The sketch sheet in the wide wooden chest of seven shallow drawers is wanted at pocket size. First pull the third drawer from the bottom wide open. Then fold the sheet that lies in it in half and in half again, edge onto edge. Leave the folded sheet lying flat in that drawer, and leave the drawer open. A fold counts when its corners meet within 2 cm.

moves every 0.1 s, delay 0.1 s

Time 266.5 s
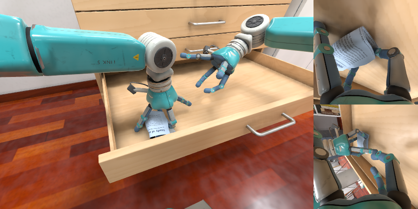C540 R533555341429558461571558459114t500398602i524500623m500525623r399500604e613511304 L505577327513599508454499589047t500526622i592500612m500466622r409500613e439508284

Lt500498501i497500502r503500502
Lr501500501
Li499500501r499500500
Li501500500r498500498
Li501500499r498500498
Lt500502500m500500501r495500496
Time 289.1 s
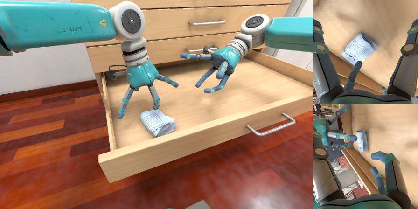C540 R533555341429558461571558459114t500398602i524500623m500525623r399500604e613511304 L495565329522598497447515584106t500599606i597500607m500480623r402500607e427505287

L511499485509500510500
L511499485509500509500
L509500487508500508500
L507500490506500506500
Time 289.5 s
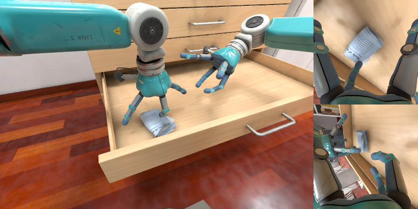C540 R533555341429558461571558459114t500398602i524500623m500525623r399500604e613511304 L499565324509599509446497584106t500599606i597500607m500480623r402500607e430504287

L505503494503500503500
L502507497
L501509498
L501509497
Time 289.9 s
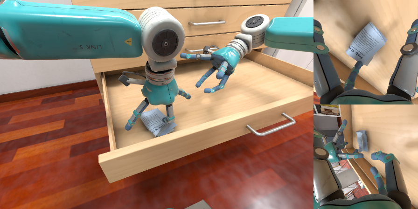C540 R533555341429558461571558459114t500398602i524500623m500525623r399500604e613511304 L501568321503599515447489584106t500599606i597500607m500480623r402500607e433505286

L501508497
L501507498
L501507498
L501506498
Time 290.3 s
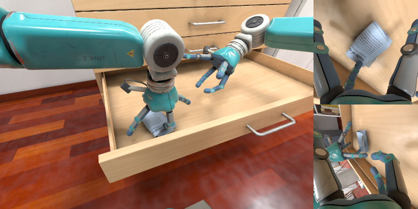C540 R533555341429558461571558459114t500398602i524500623m500525623r399500604e613511304 L502572320503599515447489584106t500599606i597500607m500480623r402500607e434507285

hold
hold
L500499500
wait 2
L500496499
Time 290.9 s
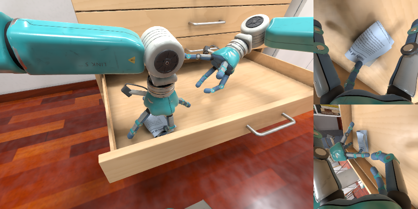C540 R533555341429558461571558459114t500398602i524500623m500525623r399500604e613511304 L502573320503599515447489584106t500599606i597500607m500480623r402500607e434508285

L500494499
L500493500
L500493500
L500493500
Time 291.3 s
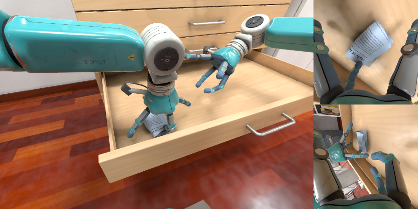C540 R533555341429558461571558459114t500398602i524500623m500525623r399500604e613511304 L502571319503599515447489584106t500599606i597500607m500480623r402500607e434507285

L500493500
L500492500
L500491501
L499491501
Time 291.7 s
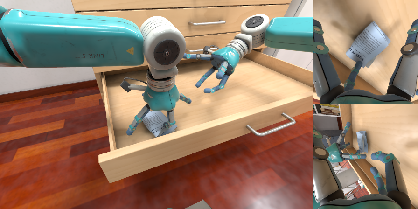C540 R533555341429558461571558459114t500398602i524500623m500525623r399500604e613511304 L502569320503599515447490584106t500599606i597500607m500480623r402500607e433505286

L499492500
L500494500
hold
hold
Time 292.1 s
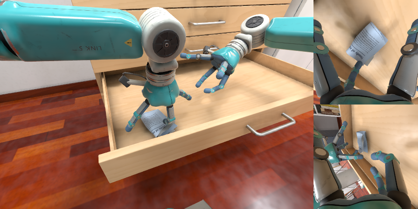C540 R533555341429558461571558459114t500398602i524500623m500525623r399500604e613511304 L502566320503599515447489584106t500599606i597500607m500480623r402500607e433505287

hold
L495498504501498501500
L488497509501497501500
L482496514502496501500
